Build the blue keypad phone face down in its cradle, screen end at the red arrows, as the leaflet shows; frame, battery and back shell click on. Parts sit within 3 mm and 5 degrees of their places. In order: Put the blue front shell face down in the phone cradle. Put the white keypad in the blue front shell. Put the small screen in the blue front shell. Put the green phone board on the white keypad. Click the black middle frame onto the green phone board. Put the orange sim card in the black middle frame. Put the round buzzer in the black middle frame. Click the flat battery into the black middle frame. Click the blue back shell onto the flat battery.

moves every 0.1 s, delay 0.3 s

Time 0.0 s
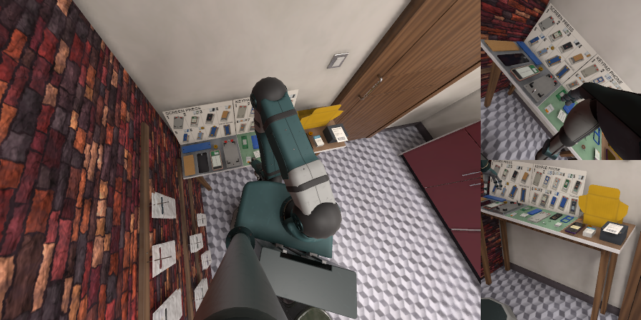C569 R517718318500600500465500594096t515488623i521606624m504606625e516588333 E514569

hold
B500500497
B500500489
B500500478
B500500468
R501500500 B500500458
B500500449
R501500500 B500500440
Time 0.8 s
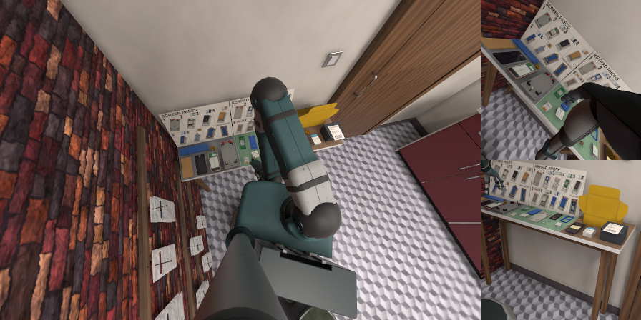C569 R517718318500600500465500594096t515488623i521606624m504606625e516588333 E514569

B500500433
B500500428
B500500424
B500500422
B500500420
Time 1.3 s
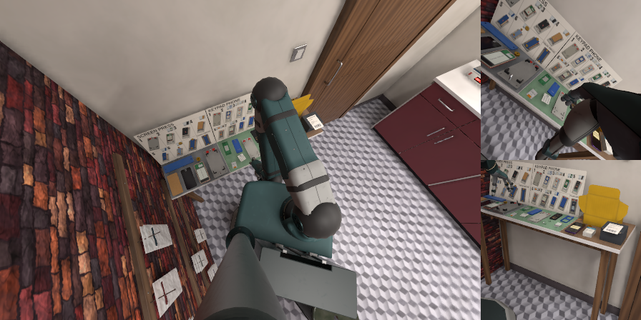C569 R517718318500600500465500594096t515488623i521606624m504606625e516588333 E514569

B500500420
B500500422
B500500426
B500500431
B500500436
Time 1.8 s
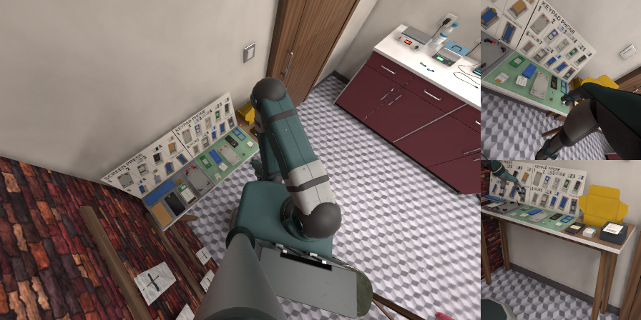C569 R517718318500600500465500594096t515488623i521606624m504606625e516588333 E514569

B500500443
B500500452
B500500462
B500500472
B500500482
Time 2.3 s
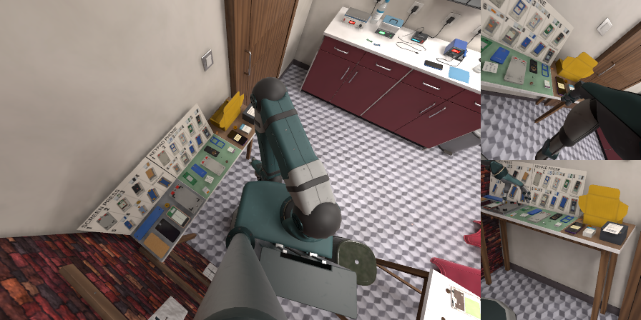C569 R517718318500600500465500594096t515488623i521606624m504606625e516588333 E514569

R499500500
B505500499
B514500501
B525500501
B534500501
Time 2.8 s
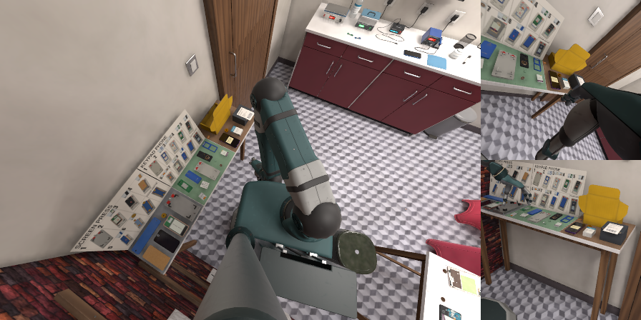C569 R517718319500600500465500594096t515488623i521606624m504606625e516588333 E514569

B543500501
B550500500
B557500500
B562500500
B566500501
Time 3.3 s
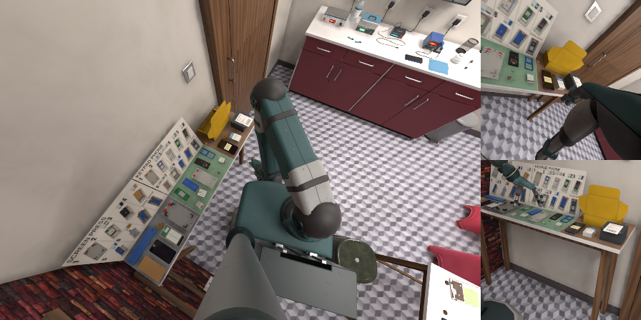C569 R517718319500600500465500594096t515488623i521606624m504606625e516588333 E514569

B568500501
B569500501
B568500500
B565500500
B561500500
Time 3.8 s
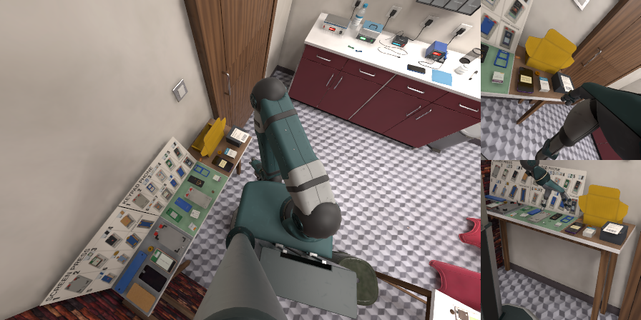C569 R517718318500600500465500594096t515488623i521606624m504606625e516588333 E514569

B556500501
B549500501
B541500500
B532500500
B523500500
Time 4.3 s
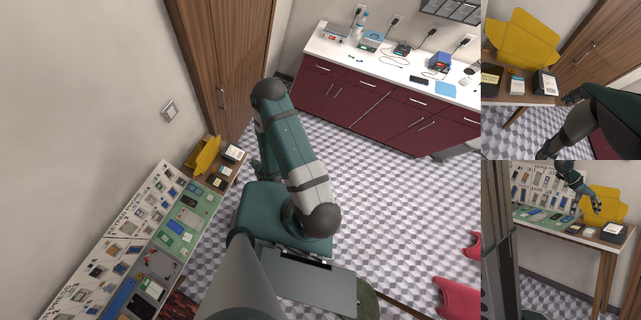C569 R517718318500600500465500594096t515488623i521606624m504606625e515588332 E514569

B513500500
hold
hold
hold
hold
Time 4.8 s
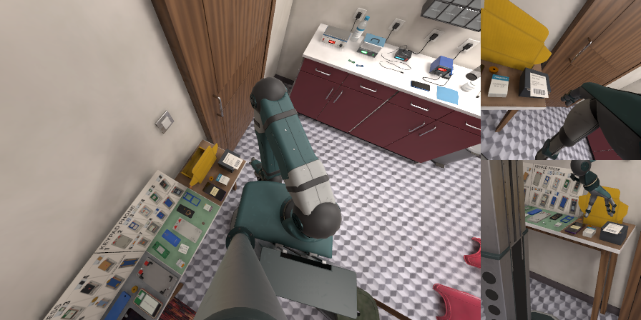C569 R517718318500600500465500594096t515488623i521606624m504606625e515588332 E514569

hold
E506500
E524500
E554500
E587500
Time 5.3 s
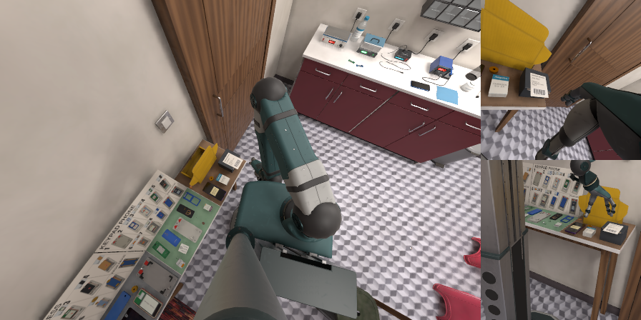C569 R517718318500600500465500594096t515488623i521606624m504606625e516588332 E514569

E617500
E638500
E650500
E649500
E638500
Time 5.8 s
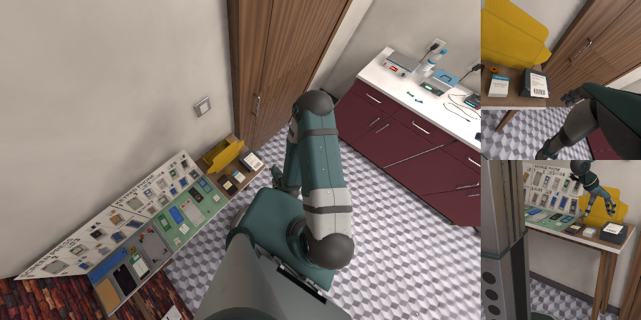C569 R551718300500600500511500599096t515488623i521606624m504606625e556588313 E541569

E615500
E584500
E549500
hold
hold
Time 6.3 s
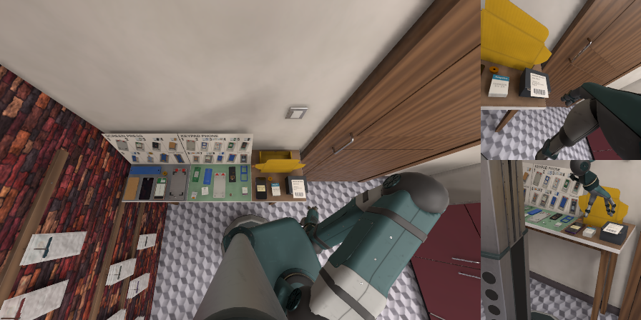C569 R579718249500600500572500569096t515488623i521606624m504606625e591588256 E581569

hold
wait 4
Ri499500500m500491500
Ri497500500m500470494
Ri495500500m501447474
Ri495500500m502450453
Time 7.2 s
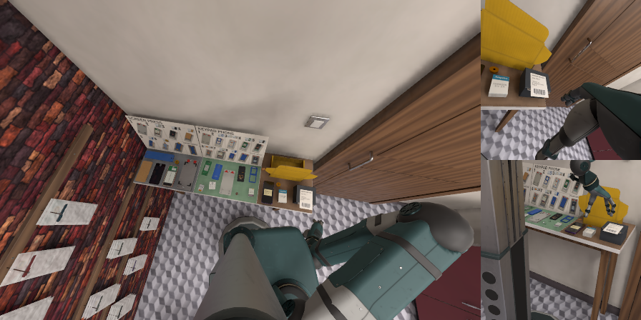C569 R580718243500600500578500563096t515488623i521606624m504606625e593588248 E585569

Rm502470457
Rm501491475
hold
hold
hold
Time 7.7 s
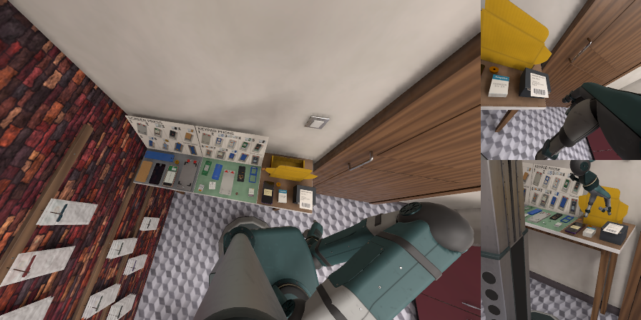C569 R580718243500600500578500563072t515488623i515605624m506544578e593588248 E585569

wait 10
R498502508497500507500t500503501i500494501
R495504517493500514500t500511501i500483498
R491503523491500516500t500511501i500484497
R488502526490499516500t500512500i500485489
R483502530489495514500t500509496i501489485
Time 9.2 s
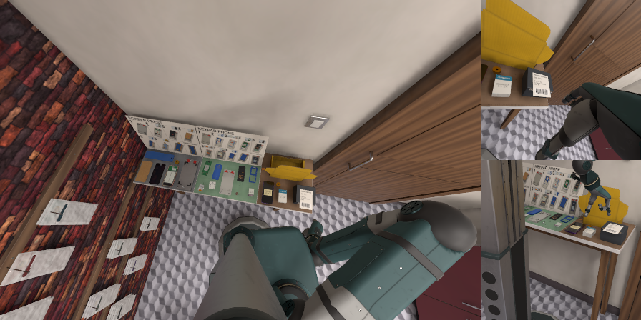C569 R578719246490599496577511563064t515492624i515597625m506544575e589582250 E585569

R477503535490492512500t500511489i500496492
R472506538493488507500t500512484i500498495
R468510539496484503500t501513495i501494498m500500498
R467513535500482500500t499498501i500498497m500500499
R469515531504482497500t500500495
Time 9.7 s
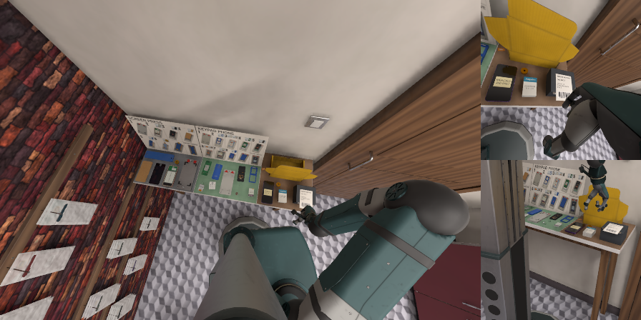C569 R568721262470592476564538567035t516511615i516580611m506544575e573574260 E585569

R471515527507483496500m500500501
R472515525509484495500
R473515524510485495500
R473515523510486495500
R473514522511486495500
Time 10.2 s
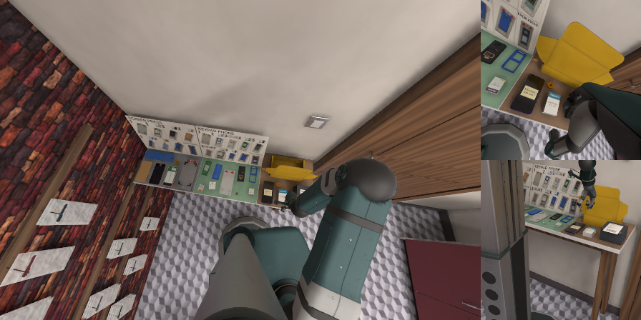C569 R553729278483595474541530586031t516515607i516578608m506544574e556582272 E585569

R472513521513486495500
R472513521514487496500
R471512521514488496500
R470512523515489497500
R468512525515490498500
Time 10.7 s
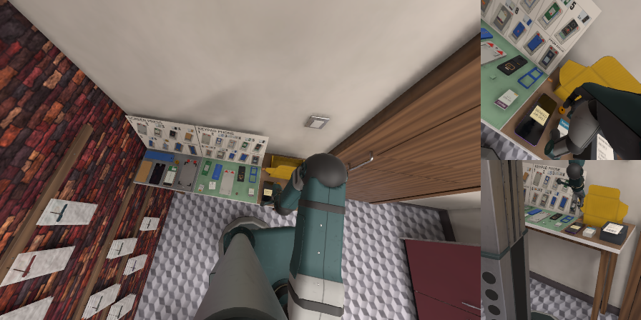C569 R540736291497600492518508598031t516515607i516578608m506544574e542594279 E585569

R466512529516491500500
R464513533515493502500
R466513535512496505500
R470512535509500508500
R477510531506502509500
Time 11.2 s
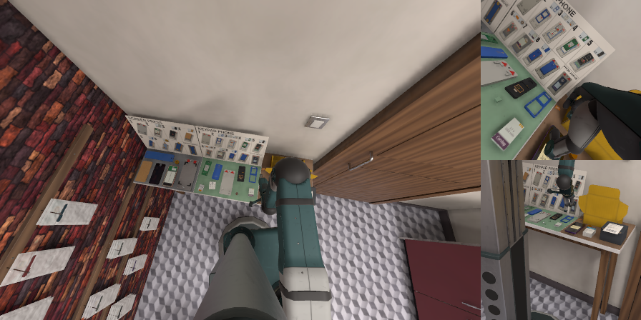C569 R523743307498598518500482598031t516515607i516578608m506544574e527609282 E585569

R485508524503503507500
R492504513501502504500
hold
hold
hold
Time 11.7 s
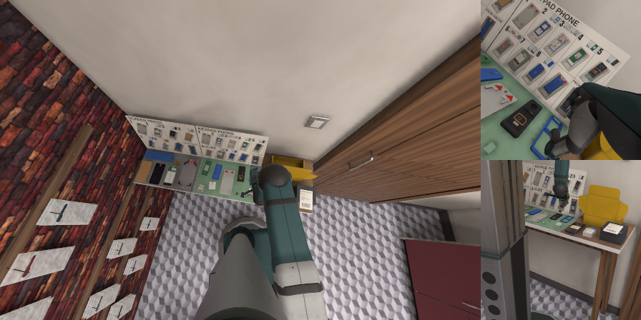C569 R512748322487595527505473596031t516515607i516578608m506544574e521618281 E585569

hold
R505509505494502501500t501512499i501489500
R510518511488505502500
R512521513487506502500i501489500
R512520512487506502500t501506500
R511520511488506502500t500496500i501498499
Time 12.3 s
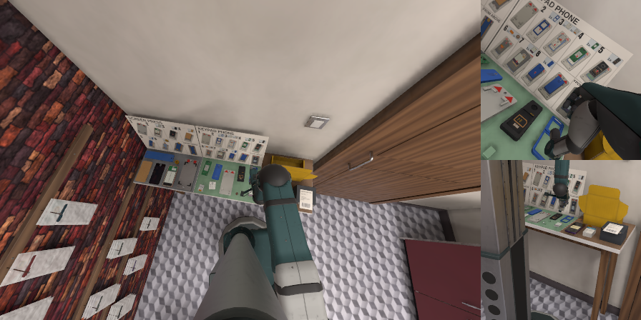C569 R513751323486597522507479597022t516521607i516573608m506544574e522619281 E585569

R510521509490505502500t500503498i502491496m500500497
R507518505495503501500t500499500i500499500m500499500
R503513501t500502500m500500501
R501507500500500500500t501502499i500499500m500500501
Rt501502500i500501500m500500501
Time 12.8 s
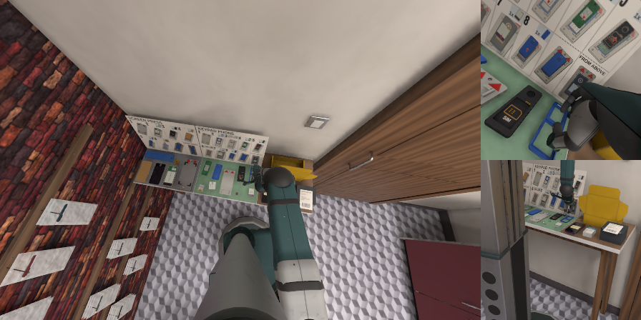C569 R518762328484599503518500598010t517527606i519562606m506544573e526625280 E585569

Rt500501501
Rt500500501
hold
hold
R501503500
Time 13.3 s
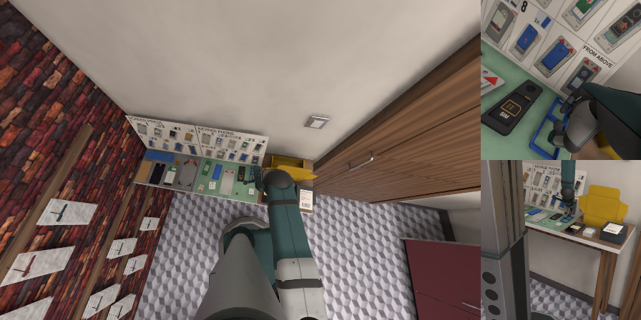C569 R518765328484599502518501598009t518529606i518564607m506543575e526627280 E585569

R501506501501499499500
R501507500
R500507499
R500506500
R500505500
hold
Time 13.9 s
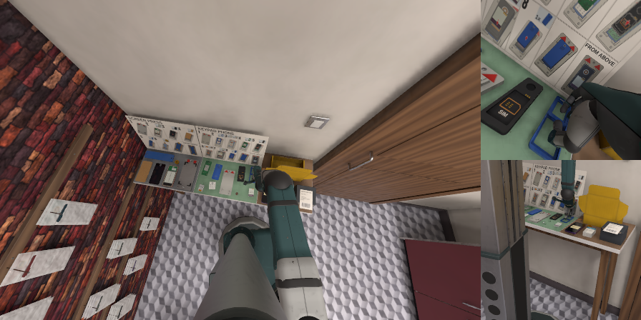C569 R519768328484599503517500599009t518530606i518564607m506543575e526630279 E585569

hold
hold
R500501500
hold
R500501500
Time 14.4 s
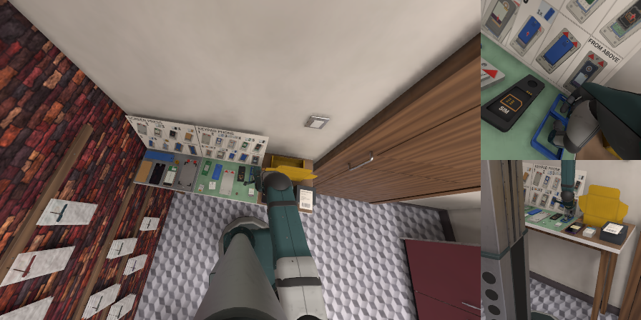C569 R519769328484599503517500599009t518530606i518564607m506543575e526632279 E585569

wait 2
Rt500505501i500496501
hold
Rt500504500i500495500
Rt500502500i501495500
R500500500i501495500
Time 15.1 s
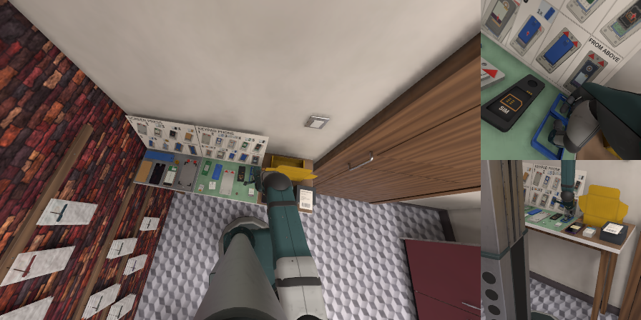C569 R519769329484599503517500599005t518533607i518562608m506543575e526632279 E585569

Rt500498500i501495500
Rt500499499i500499499
R500501499t500502498i500498498m500500498
Rt500504498m500500497
Rt500504499i500497499m500500497
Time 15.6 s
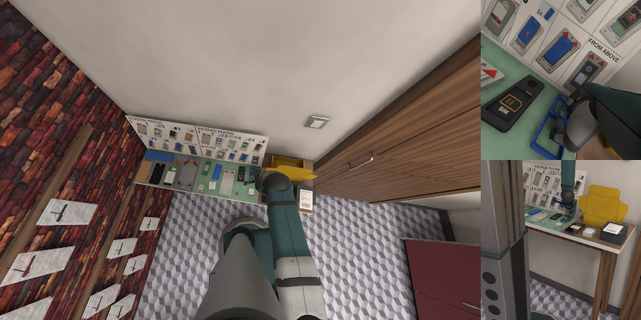C569 R519769328484599503517500599002t518533606i519556608m506543575e526632279 E585569

Rm500500497
Ri501496498m500500497
Rm500500497
hold
Rm500500497
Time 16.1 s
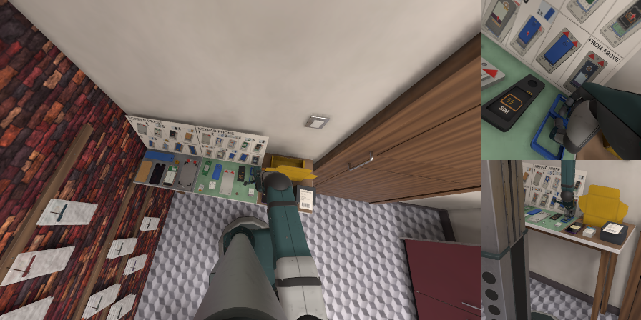C569 R519769328484599503517499599001t518534606i518557608m506543570e526632279 E585569

hold
Rm500500497
R500498500
R500493500
R500486497504499500500m500501498
R500478490510498499500
R500473486515497498500
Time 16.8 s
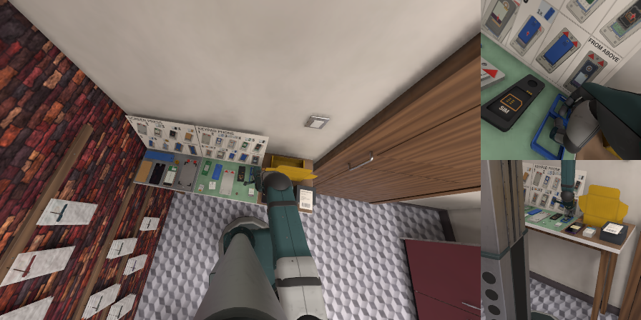C569 R519769328484599503517500599001t518534606i519557608m506543565e526631279 E585569

R500473484517497498500
R500480487514498498500
R500490493507499499500
hold
R499500500
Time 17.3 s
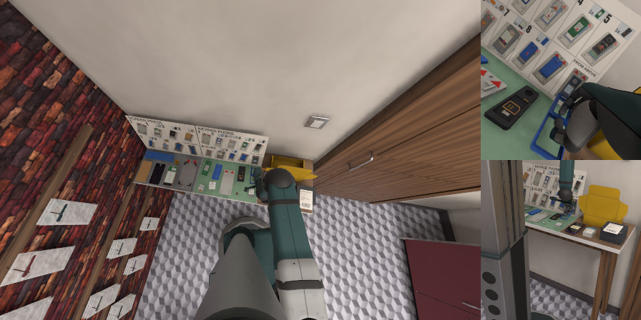C569 R519756323487596524513478597002t518534606i519557608m506544563e526624280 E585569

hold
hold
B499500500
B492500500
B478500500
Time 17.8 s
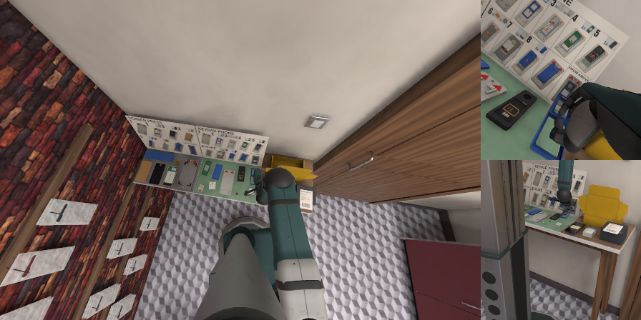C569 R519755323487595527512474596002t518534606i519557608m506544563e526624280 E585569

B463500500
B451500500
B445500500
B444500499
B449500499
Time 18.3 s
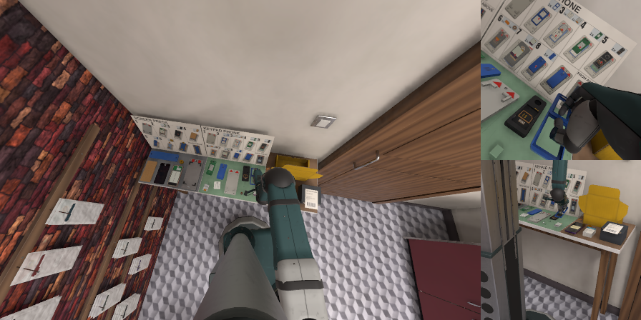C569 R519755323487595527512474596002t518534606i519557608m506544563e526624280 E585569

B458500500
B471500500
B487500500
hold
hold
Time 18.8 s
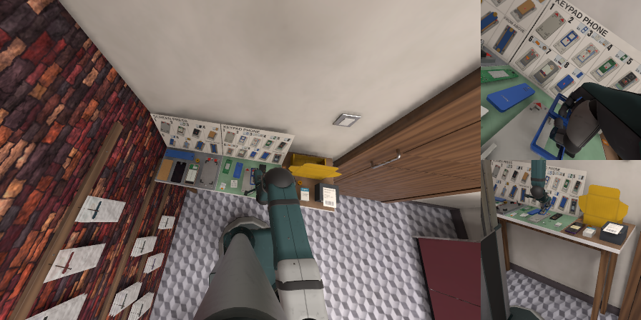C569 R520755323487595527512474596002t518534606i519557608m506544563e527624280 E585569

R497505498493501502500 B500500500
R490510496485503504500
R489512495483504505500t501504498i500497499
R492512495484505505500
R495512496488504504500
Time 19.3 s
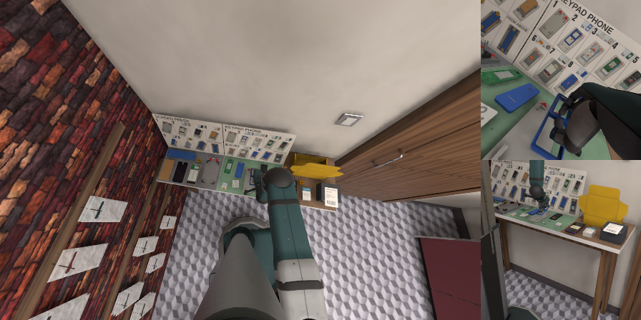C569 R517757321485597518515485598002t518534606i519557608m506544563e525623280 E585569

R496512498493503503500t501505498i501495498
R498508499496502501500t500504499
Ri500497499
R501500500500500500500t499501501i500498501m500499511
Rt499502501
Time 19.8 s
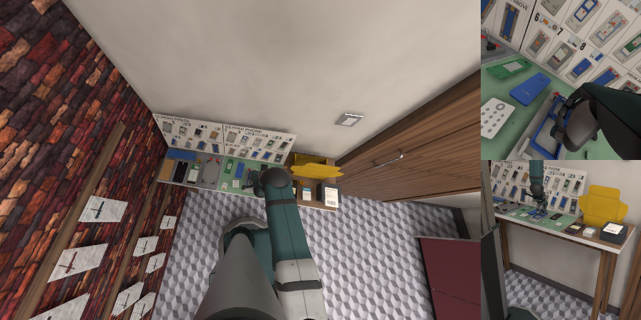C569 R514764319479598500521504598000t519538605i519553607m506544563e523624280 E585569

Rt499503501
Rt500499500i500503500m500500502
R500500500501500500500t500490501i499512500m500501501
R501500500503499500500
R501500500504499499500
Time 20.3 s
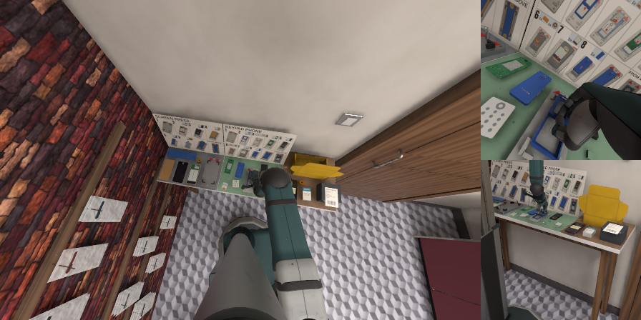C569 R514764319479598500521505598000t518539606i519553608m506543574e523624280 E585569

R501500500504499499500t500497500i499503500
R500500500504499499500t500499499
R500500500505499499500
R500502500
R501504500
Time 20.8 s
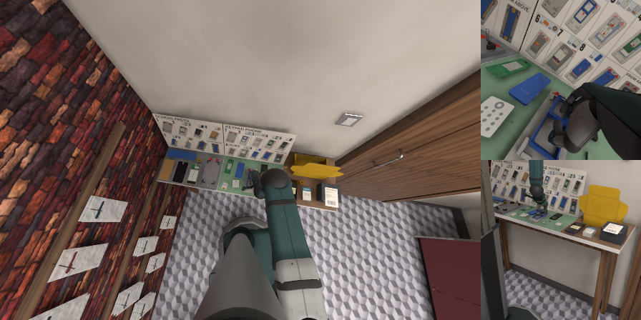C569 R514764320480598506520498598009t518530607i518564608m506544574e523626280 E585569

R500505500501500500500
R500505500
R500503500
hold
hold
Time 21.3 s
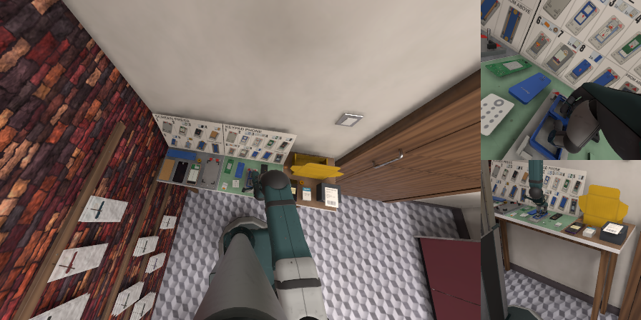C569 R515766320480598509519494598009t518530606i518564608m506544574e523629279 E585569

Rt500505500i501495500
hold
Ri501495500
Ri500495500
Rt500501500i500495500
Ri500497500
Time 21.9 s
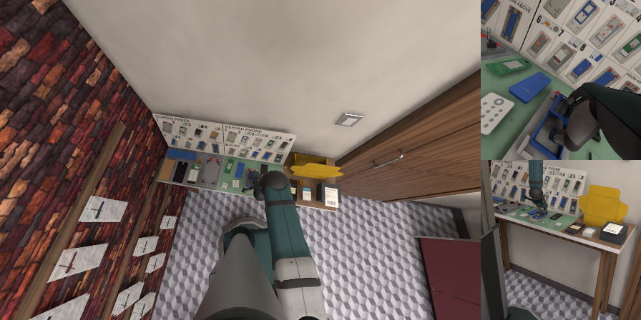C569 R515766320480598509519494598003t518534606i519560608m506544574e524629279 E585569

Rt500500499i500498498m500500499
Rt500504498i501495497m500500497
hold
Ri501496499m500500497
Rm500500497
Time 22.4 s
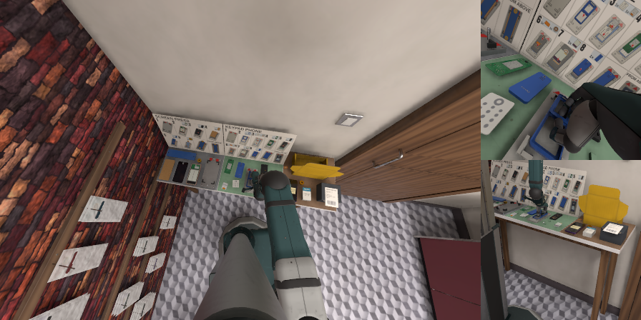C569 R515766320480598509519495598001t518534606i519556607m506544573e524629279 E585569

Rm500500497
Rm500500497
hold
R499500499500499499500m500500497
R498500498500498499500
R498500498500498498500m500500497
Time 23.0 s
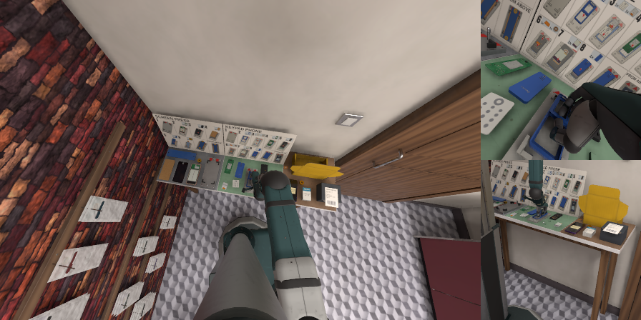C569 R515766320480598509519494598001t518534607i519555608m507544568e524629279 E585569

R498500498499498498500
R498501498499498499500
R499501498499498499500
R499501499498499499500
R499502500496500500500
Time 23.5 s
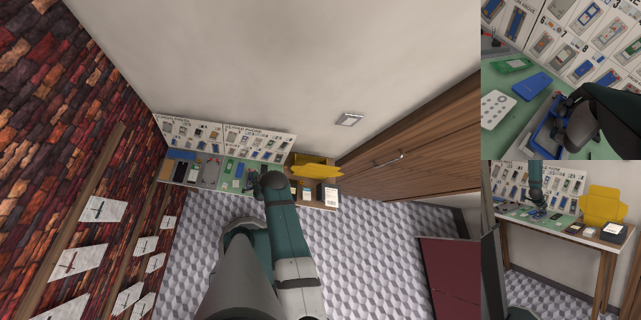C569 R514766319482598508516495599001t518534607i519555608m507544564e523629279 E585569

R500502500496500500500
R500501499497500500500
hold
hold
R500501499
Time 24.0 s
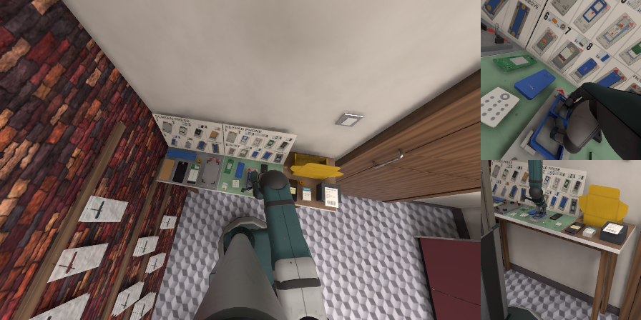C569 R514767319483599503514500599001t518534607i519555608m507544564e523628279 E585569

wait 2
Rt501503498i500498499
Rt500501500i500499500
Rt500498500i500501500
Rt500495501i500504500
Rt499493500i499509500m500500501
Rt499490502i498511500m500499505
Rt499491502i498510500m500500506
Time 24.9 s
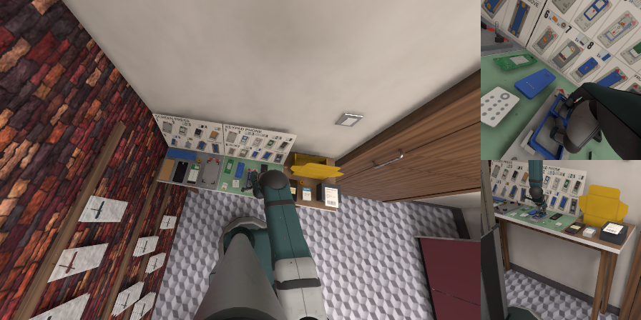C569 R514767319483599502515501599002t518534606i519556608m507544564e523628279 E585569

R500501500t500494501i499507500m500500506
Rt500496500i500501500m500500505
Ri500497500m500500504
R500500500t500502500i500498500
R500498500t500510498i501492497m500500499
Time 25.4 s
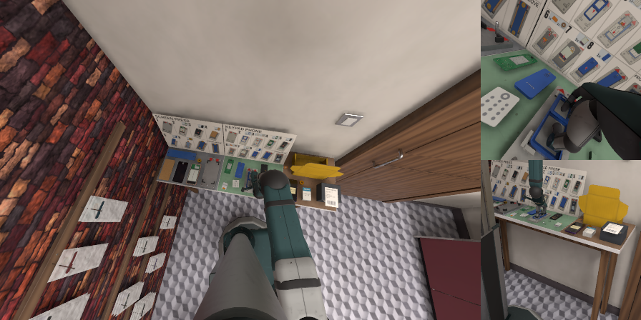C569 R514767319483599502515501599017t517524606i517570608m507543571e523628279 E585569

R500495500t501519493i503485492m500500497
R500493500t502522490i504481489
R500494500t500495502i499506503m500500499
Rt499488505m500500502
R500499500t499488505
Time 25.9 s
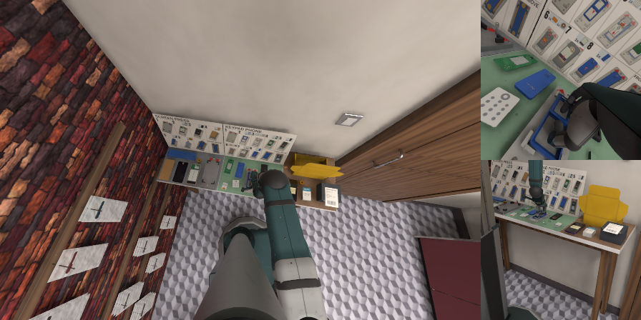C569 R514766319483599502515500599000t518536602i519557602m507543571e523626280 E585569

Rm500500502
Rt500498501m500500502
hold
hold
R499492499501501501500t499491502i499509501
